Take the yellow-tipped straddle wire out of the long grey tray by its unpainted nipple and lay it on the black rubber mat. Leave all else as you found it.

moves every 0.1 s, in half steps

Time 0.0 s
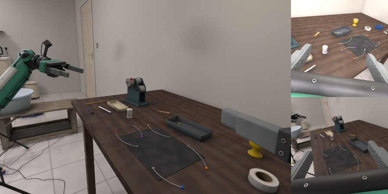C516 R541515304476507597597496524110e508575200 L423523428597523490489502401110e337575376

R500498498 L500498498500500500460
L511498494500502502460
L529500490503504505460
L554502483506508509460
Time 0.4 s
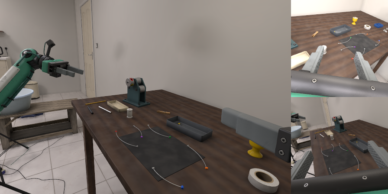C516 R541515304476507597597496524110e508574200 L427523427596525488487503401051e337574377

R499498496 L575504479507510513470
L593506473507512517500
L600506472508514519500
L602508469510514518500
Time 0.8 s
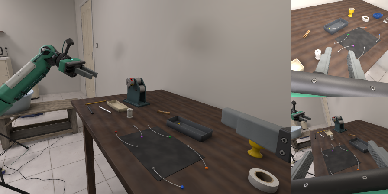C516 R541514304476507597597496524110e508574200 L447525422590538481477506403032e339566388

L602510471510514518500
L602510471509514516500
L602508471507514517500
L594508471507514517500e547414570
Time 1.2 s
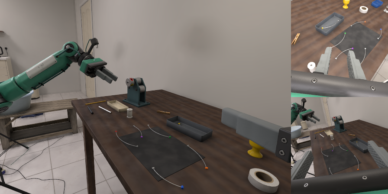C516 R541514304476507597597496524110e508574200 L469528416582551474466508406032e346549404

L583508475507512515500e555428558
L575510479507510513500e568456543
L576510481509510513500e596494530
L579510478509510515500e616516520
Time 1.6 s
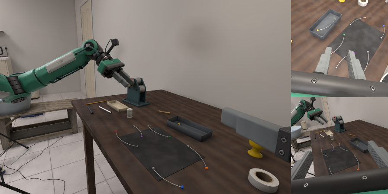C516 R541514304476507597597496524110e508574200 L486530412574561471457509410032e361540414

L587512474507512515500
L595514473507514517500
L600516472509514516500
L598518470509514516500
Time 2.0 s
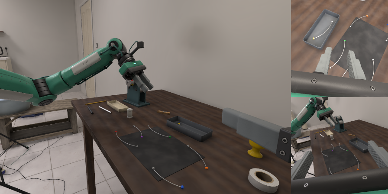C516 R541514304476507597597496524110e508574200 L506534407563571468448508415032e388542415

L598520470510514518500
L596524471510514518500
L596528472510514518500
L595532473509514516500
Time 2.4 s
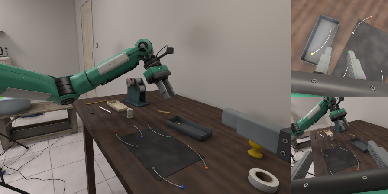C516 R541514304476507597597496524110e508574200 L527540401548581467438505422032e415538411

L592538471509512516500
L588546472509512516500
L580554474509514516500
L569562476509512516500
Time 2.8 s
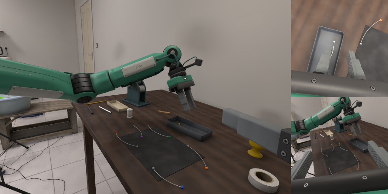C516 R541514303476507597597496524110e508574200 L545551396534589468429501429032e437533402

L549562480507508513500
L526550487503504505500
L509532494
R496498501 L502514498
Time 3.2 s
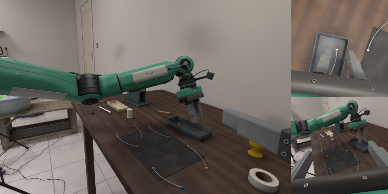C516 R541514303476507597597496524110e508574200 L550560394529591469428500431032e445532396

hold
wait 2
L498498498
hold
R498498498 L495496497
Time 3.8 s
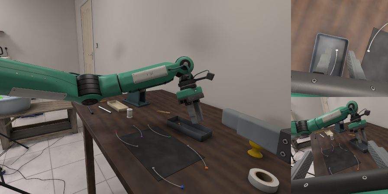C516 R541515304476507597597496524110e508575200 L551560394529591469428500431032e445532396

Le505506493
hold
hold
hold
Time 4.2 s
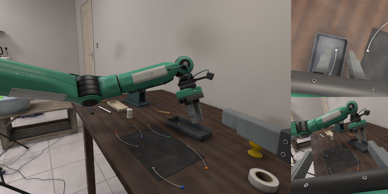C516 R541515303476507597597496524110e508575200 L550560393529591469428500431032e445533396

L502508498500500500484
L507518496
L511528496
L509532496
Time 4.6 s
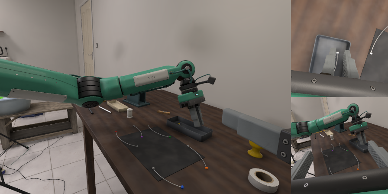C516 R541515303476507597597496524110e508575200 L552565393529591469428500431016e446534394

L505530497502498498500
L502524498
L500522498
L500522498
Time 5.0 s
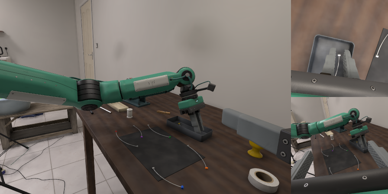C516 R541515303476507597597496524110e508575200 L553571393530591470428501431016e446536393

L500522498
L500518498
L498508498
L498500498500500500500
